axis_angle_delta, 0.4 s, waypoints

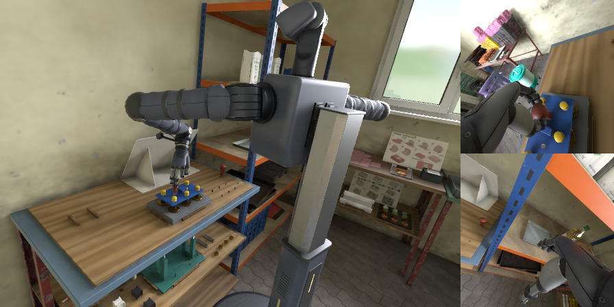R 391 -431 381, 0 0 -100, 100 5 0, 96, tips 15 -12 123, 21 106 124, 4 106 125, -13 107 122, -28 104 102. L 393 259 154, 1 1 -100, 85 -53 0, 29, tips 15 -24 124, 24 -68 125, 6 -68 125, -11 -43 56, -22 -42 51. Base. Camera -451 681 632, 72 -61 -33, -61 -79 12

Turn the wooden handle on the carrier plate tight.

right position: 0.0 0.0 0.0
left position: -0.1 0.0 0.0; rotation: 0.00 0.00 1.00 9.4; gripper: 3.6; thumb: 0.0 0.4 0.0; index: 0.0 -0.4 0.0; middle: 0.0 -0.4 0.0; ring: 0.0 0.0 0.0; little: 0.1 0.1 0.1
base: 0.0 0.0 0.0
